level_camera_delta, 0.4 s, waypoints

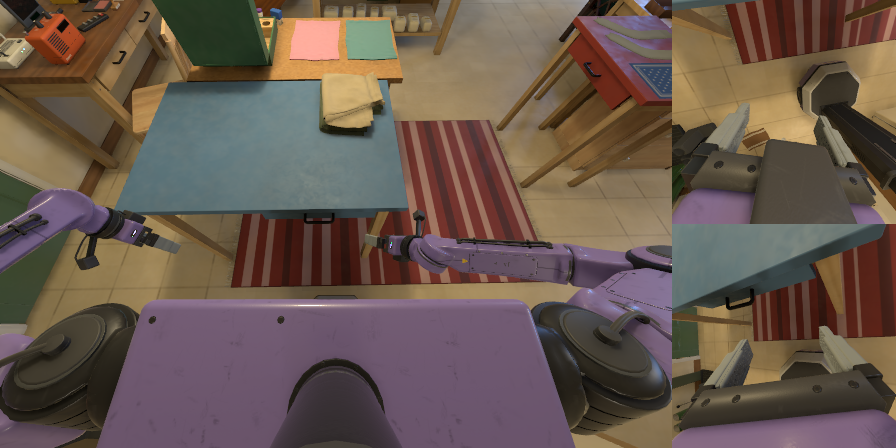R 147 677 246, -41 79 46, 91 40 13, 94. L -488 590 202, 17 98 0, 94 -16 -30, 94. Base. Head 0 66. Camera 1486, 0 91 41, 100 0 0

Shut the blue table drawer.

done
